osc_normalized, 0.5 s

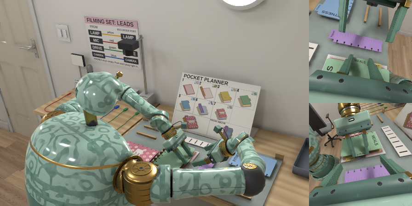R 526 -131 891, -19 80 -58, 98 22 -1, 110. L 512 -65 856, 14 -63 -77, -98 -21 -1, 43. Base. Camera -329 -786 1739, 60 64 -48, 71 -71 -7

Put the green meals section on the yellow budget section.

[0.000, 0.000, 0.000, 0.000, 0.000, 0.000, -1.00, 0.011, 0.003, -0.042, 0.000, 0.000, 0.000, 0.40, 0.000, 0.000, 0.000]
